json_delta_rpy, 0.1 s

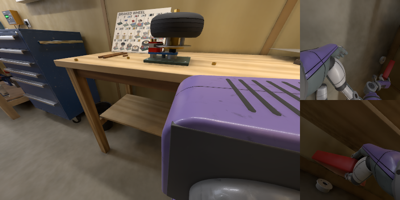R 166 -567 201, -1 -83 -56, -5 -56 83, 3, tips 15 33 123, 23 53 123, 6 48 121, -10 44 56. L 401 -127 248, -66 -75 0, -26 22 94, 96, tips 15 26 115, 22 -118 116, 4 -119 117, -12 -120 113. Base. Head -69 31. Camera 239 -83 909, 31 -80 -52, -93 -36 0

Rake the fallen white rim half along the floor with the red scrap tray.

{"right": {"grip": 0.00}, "base": {"forward": 0.5, "left": 5.1, "turn_left": 0.0}}
